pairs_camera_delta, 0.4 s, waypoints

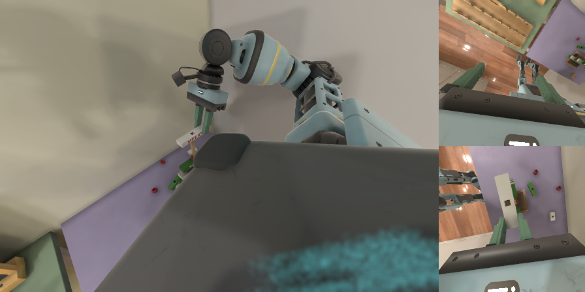R -55 -57 451, -21 83 51, -74 -48 48, 24. L -418 187 -171, 0 71 71, 46 -63 63, 110. Base. Head -63 45. Camera 621, 0 -71 -71

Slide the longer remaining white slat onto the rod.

R: position x=-7 y=-2 z=+5 rotation rx=+0.0 ry=-0.1 rz=+0.0 grip=-12 | L: position x=+0 y=+0 z=+0 | base forward=+0 left=+0 turn_left=+0.0
